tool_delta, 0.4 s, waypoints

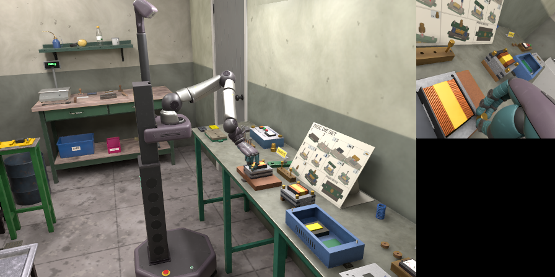R 197 686 1503, 4 100 -6, 73 -7 -68, 4, tips 15 37 124, 24 54 125, 6 57 125, -10 43 56, -22 42 51. Base. Camera 1625, -1 33 94, 100 4 0

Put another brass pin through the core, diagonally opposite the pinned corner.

R500499506500500500496t500512496i499495498m500493497r500500500l501500500 B500500500
